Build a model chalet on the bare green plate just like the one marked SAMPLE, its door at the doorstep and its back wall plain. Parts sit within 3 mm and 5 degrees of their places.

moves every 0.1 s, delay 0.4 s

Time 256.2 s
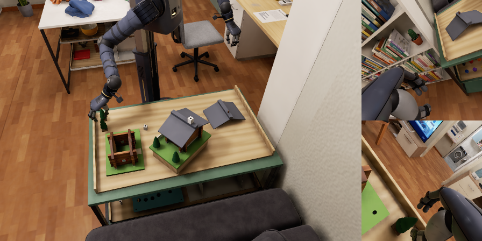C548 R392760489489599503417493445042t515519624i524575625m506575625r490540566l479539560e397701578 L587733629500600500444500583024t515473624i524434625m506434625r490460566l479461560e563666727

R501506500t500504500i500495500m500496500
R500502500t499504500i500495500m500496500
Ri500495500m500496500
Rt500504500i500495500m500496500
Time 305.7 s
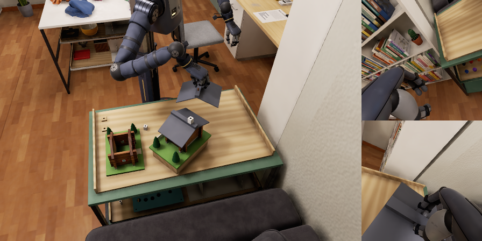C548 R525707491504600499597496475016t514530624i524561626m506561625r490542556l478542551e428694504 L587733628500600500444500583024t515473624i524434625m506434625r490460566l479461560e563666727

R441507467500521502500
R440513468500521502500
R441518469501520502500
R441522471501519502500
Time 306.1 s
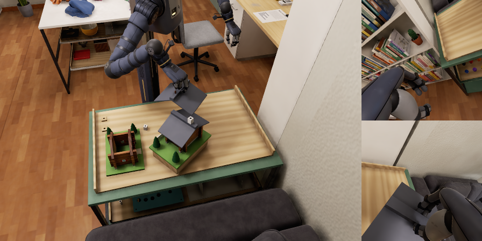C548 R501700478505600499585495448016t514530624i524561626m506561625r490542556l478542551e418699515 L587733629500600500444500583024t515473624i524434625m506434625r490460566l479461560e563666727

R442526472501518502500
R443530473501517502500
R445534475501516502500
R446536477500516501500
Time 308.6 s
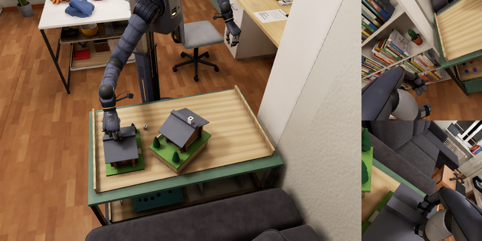C548 R427744443501600500517500402017t514530624i524561626m506562625r490543556l478542551e412713544 L587733628500600500444500583024t515473624i524434625m506434625r490460566l479461560e563666727

Rt501493500i500509500m500508500r500500503l501498502
Rt501495500i500508499r500499504l500499503
Ri500505499r500499508l500499504
Rl500499503
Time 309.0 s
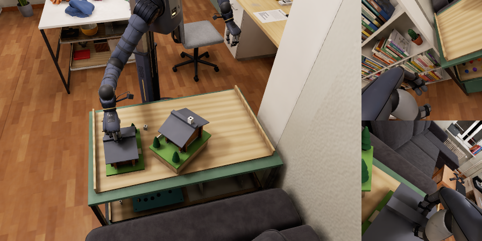C548 R427744443501600500517500402022t514527624i524563626m506564625r490542556l478542551e412713544 L587733629500600500444500583024t515473624i524434625m506434625r490460566l479461560e563666727

R501495501t500501500i500499500m501499500l501497504
R501488501r500500502l501498503
R505482505500502501500l501499503
R513479512501505503500t500501500r500500501
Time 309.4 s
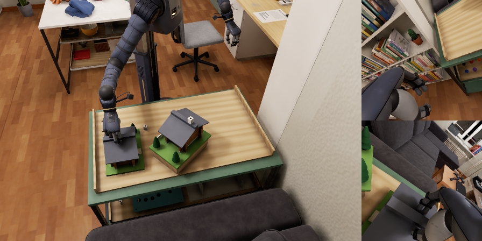C548 R427745443501600500517500402035t515521624i524572625m506572625r490540562l478541555e412713544 L587733629500600500444500583024t515473624i524434625m506434625r490460566l479461560e563666727

R522484523502508507500
R531492534504512511500l500501501
R535503542504514511500
R535515546503514509500
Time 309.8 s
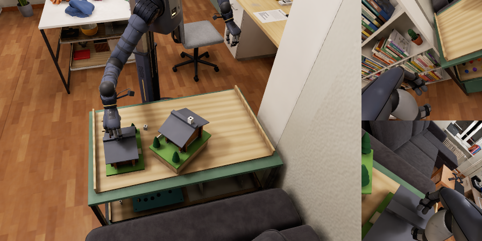C548 R428739445500600500515500401034t515522624i523571625m507571625r490540565l479538558e412713544 L587733628500600500444500583024t515473624i524434625m506434625r490460566l479461560e563666727

R531527546501512506500
R526535544499511504500e514514538
R520541541498510502500e499503537
R513545537497509501500e484493529
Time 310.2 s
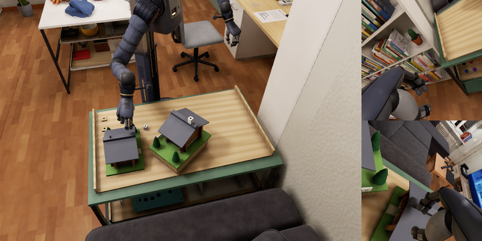C548 R441737460486599505497505400033t515523624i523571625m507570625r490540566l479539559e415716548 L587733629500600500444500583024t515473624i524434625m506434625r490460566l479461560e563666727

R506544530498507501500e480488517
R501540523499506501500e482488506
R500531515500504501500e485490498
R499522510e487491493
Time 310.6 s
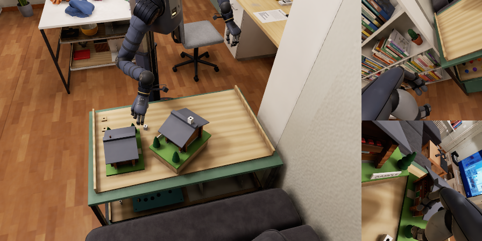C548 R451753478482598506481502402033t515523624i523571625m507570625r490540566l479539560e420721563 L587733629500600500444500583024t515473624i524434625m506434625r490460566l479461560e563666727

R499513505e491493493
R499505502500501500500e496497496
hold
hold
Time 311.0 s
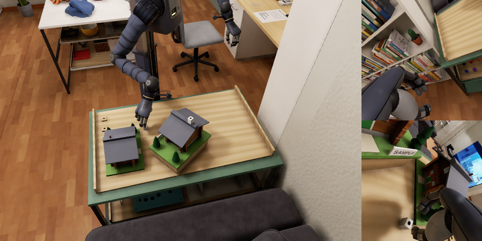C548 R452768487480598505473500404033t515523624i523571625m507570625r490540566l479539560e412716567 L587733628500600500444500583024t515473624i524434625m506434625r490460566l479461560e563666727

hold
R500506500500498500500
R500513500500496500500
R500516500
R500515500t500504500i500497500m500496500
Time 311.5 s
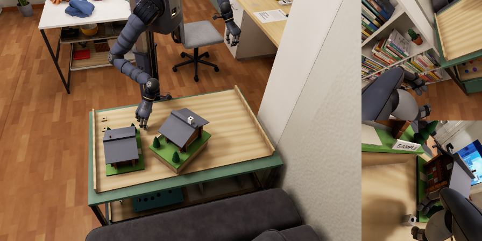C548 R452770488480598506472500404033t515523624i523571625m507570625r490540566l479539560e409715565 L587733629500600500444500583024t515473624i524434625m506434625r490460566l479461560e563666727

R501512500t500505500i500496500m500495500
R500508500i500496500m500495500
R500503500t500504500i500496500m500495500
Rt500504500i500496500m500495500
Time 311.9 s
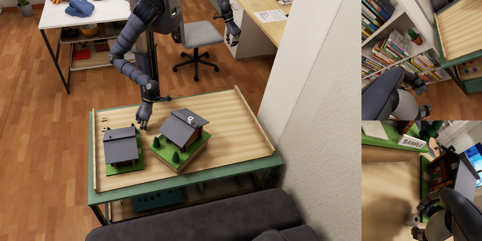C548 R452775488480598505476500403033t515523624i523571625m507570625r490540566l479539560e409715566 L587733629500600500444500583024t515473624i524434625m506434625r490460566l479461560e563666727

Rt500504500i500496500m500495500
Rt500504500i500496500m500494500
R500498500t500499500i500495500m500499500
R500491500t500503499i500499500m499498499
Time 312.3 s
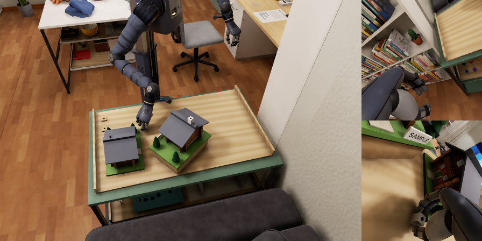C548 R452779488480598505476500403024t515527624i523567625m507565625r490540566l479539560e411716566 L587733629500600500444500583024t515473624i524434625m506434625r490460566l479461560e563666727

R499482499t500511497i500498499m499495497r500500499l500500499
R499469496500499500500t501518495i499496498m499492497r500500497l500500497e491492493
R497459492501498500500t501519494i499493497m500492496e488490488
R493451483501496500500i499492497m500491496r500500497e485486480
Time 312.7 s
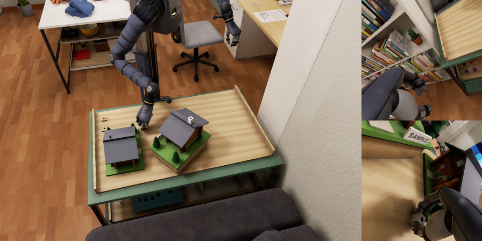C548 R452778488480598505476500403018t515529625i524562626m507561626r490540566l479539560e410716566 L587733629500600500444500583024t515473624i524434625m506434625r490460566l479461560e563666727

R487448474502493501500r500500497l501501498e482482473
R480451465503491501500l501501498e481476469
R474457459504489502500r500500497l501501498
R468463456502488501500r500500497l500500498
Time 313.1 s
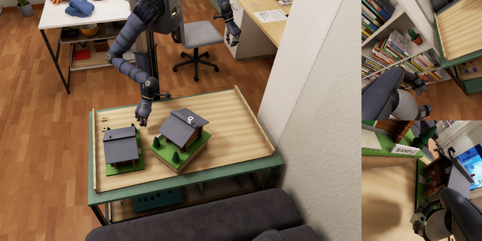C548 R451766486480598505477500403015t515531624i524562625m506561626r490540563l479539557e407713564 L587733629500600500444500583024t515473624i524434625m506434625r490460566l479461560e563666727

R464467456500487500500
R462473456498487499500r500501497l500500498e493488492
R463480456497488498500e497494493
R467488461497490498500e499496492
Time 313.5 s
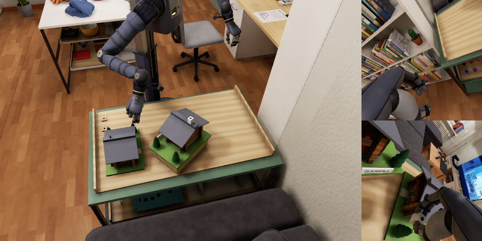C548 R443745473477597506490504401015t515531624i524562625m507561625r490541560l479540555e399703551 L587733629500600500444500583024t515473624i524434625m506434625r490460566l479461560e563666727

R472494467497492498500r499501499l500501499e504502491
R480500476498494499500e506504492
R486502484499496500500
R493501492
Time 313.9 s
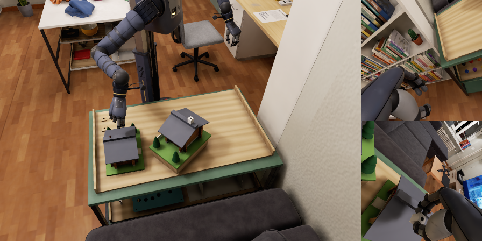C548 R427733453478598501509503400015t515531624i524562625m507561625r491541557l479540552e395696546 L587733629500600500444500583024t515473624i524434625m506434625r490460566l479461560e563666727

hold
hold
hold
hold
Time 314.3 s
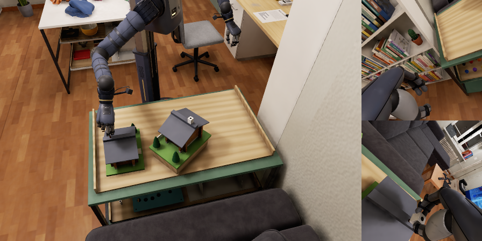C548 R418732442480598497519500402015t515531624i524562625m507561625r490542556l478541552e396696542 L587733628500600500444500583024t515473624i524434625m506434625r490460566l479461560e563666727

R500501501
hold
hold
hold
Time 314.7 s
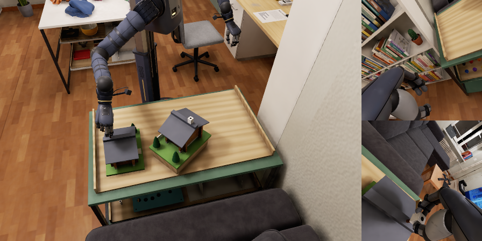C548 R417732441480598496519500402015t515531624i524562625m507561625r490542556l478541552e396695541 L587733629500600500444500583024t515473624i524434625m506434625r490460566l479461560e563666727

R501502500499497501500
R501503501499494501500
R501504501
R500504500
R500507500
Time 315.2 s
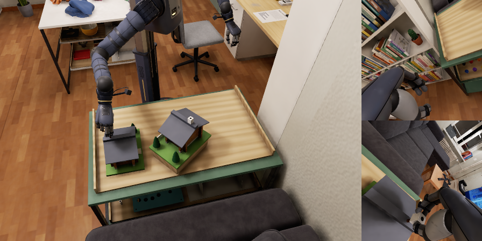C548 R417732442480598496519500402015t515531624i524562625m507561625r490542556l478541552e396696542 L587733629500600500444500583024t515473624i524434625m506434625r490460566l479461560e563666727

R500508500
R500505500500499500500
hold
R499500501
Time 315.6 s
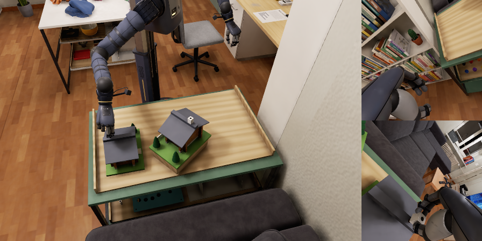C548 R418734442480598494524499403015t515531624i524562625m507561625r490542556l478541552e396696543 L587733629500600500444500583024t515473624i524434625m506434625r490460566l479461560e563666727

hold
R500500500
hold
R501502500
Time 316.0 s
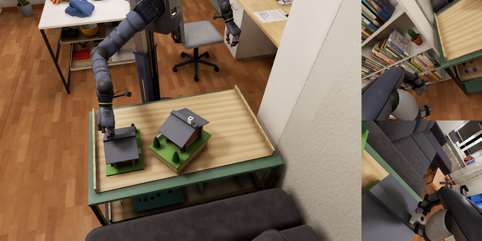C548 R418736442480598494525499403015t515531624i524562625m507561625r490542556l478541552e396696543 L587733628500600500444500583024t515473624i524434625m506434625r490460566l479461560e563666727

R501505500t502517495i498492498r500501499
R500506500t501509498i499496499m499495498r500501500
R500505500t501500500i501500500m500499500r500499500
Rt500499500i501501500m500502500r500499500
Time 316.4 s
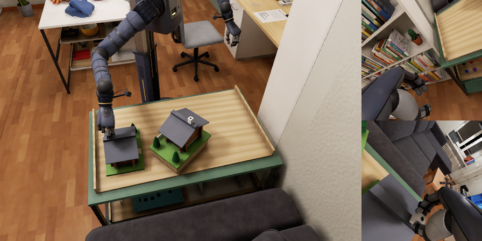C548 R417736442480598494525499403015t515531624i524562625m507561625r490542556l478541552e396696543 L587733629500600500444500583024t515473624i524434625m506434625r490460566l479461560e563666727

Rt500498500i500503500m500503500
Rt500497500i500504500m500504500
Rt500493500i500507500m500509500r500499502l500499502
Rt500494500i500505500r500499504l500499504
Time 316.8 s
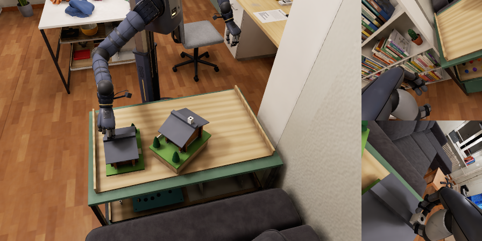C548 R418738442480598494525499403016t516530625i524562625m506561626r490542556l478541552e396697543 L587733628500600500444500583024t515473624i524434625m506434625r490460566l479461560e563666727

Rm500505500l500499503
Rt500499500i499501500r500500506l501499505
R500498500t500497500i500504500m500503500
R500490500t500488500i500513500m500512500r500500504l501499504
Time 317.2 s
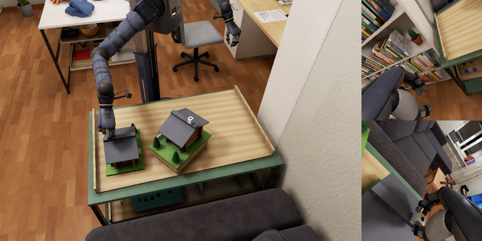C548 R418739442480598494525499403025t515526625i524567625m507566626r490541557l478541552e396697543 L587733629500600500444500583024t515473624i524434625m506434625r490460566l479461560e563666727

R501482502t500487500i500514500m500513500r500500502l500500502
R505480510r500500502l500500501
R509480520
R513479532500501502500e500508519
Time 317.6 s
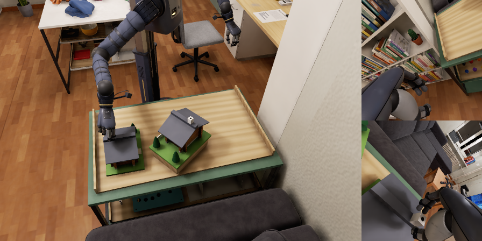C548 R418738442480598494525499403034t515522625i524571625m507572626r490540563l479539557e396697543 L587733629500600500444500583024t515473624i524434625m506434625r490460566l479461560e563666727

R515479540e503514525
R513485542500500500500e502511528
R510492538501500499500
R507497528501500498500
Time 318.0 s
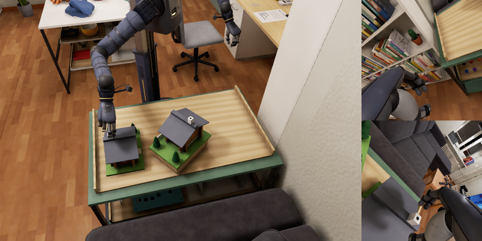C548 R420730446480598494525499403059t515510625i524584625m507584626r490540566l479539559e394696546 L587733628500600500444500583024t515473624i524434625m506434625r490460566l479461560e563666727

R504500518
R502501509
hold
hold
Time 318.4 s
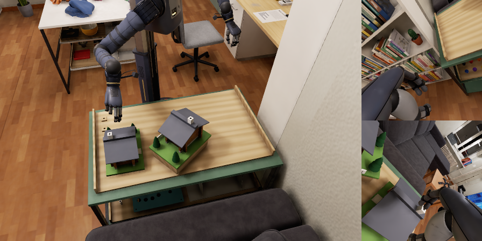C548 R425724461478597493524499403060t515509625i524584625m507584626r490540566l479539559e395700557 L587733629500600500444500583024t515473624i524434625m506434625r490460566l479461560e563666727

hold
hold
hold
hold
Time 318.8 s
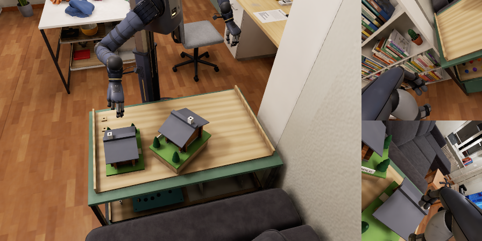C548 R427724468480598494524499403060t515509625i524584625m507584626r490540566l479539559e395701562 L587733628500600500444500583024t515473624i524434625m506434625r490460566l479461560e563666727

hold
hold
hold
hold
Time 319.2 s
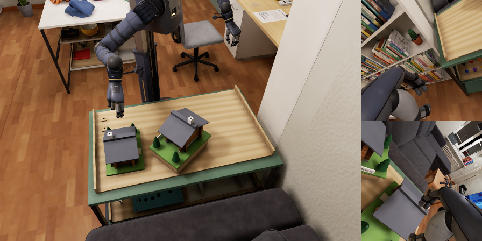C548 R427724468480598494524499403060t515509625i524584625m507584626r490540566l479539559e395700561 L587733629500600500444500583024t515473624i524434625m506434625r490460566l479461560e563666727

hold
hold
hold
hold
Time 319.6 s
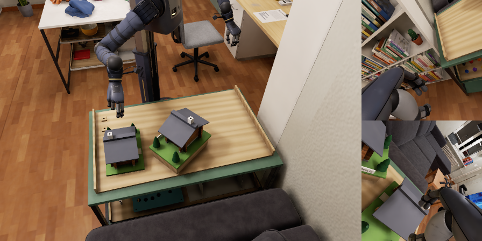C548 R427724468480598494524499403060t515509625i524584625m507584626r490540566l479539559e395700561 L587733629500600500444500583024t515473624i524434625m506434625r490460566l479461560e563666727

done
